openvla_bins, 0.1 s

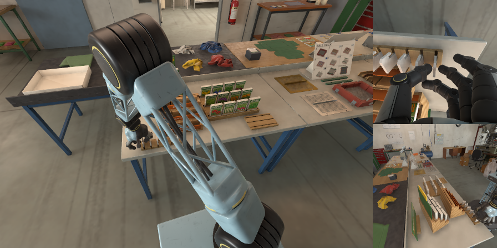R -258 97 987, 0 48 88, -97 20 -11, 14, tips 0 -19 176, 30 52 180, 0 19 178, -30 -20 155. Base. Camera 859, 0 -68 -73

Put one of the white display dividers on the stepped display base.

128 128 128 128 128 128 10 128 130 128 128 129 128 128 126 127 128 128 128 128 128 128
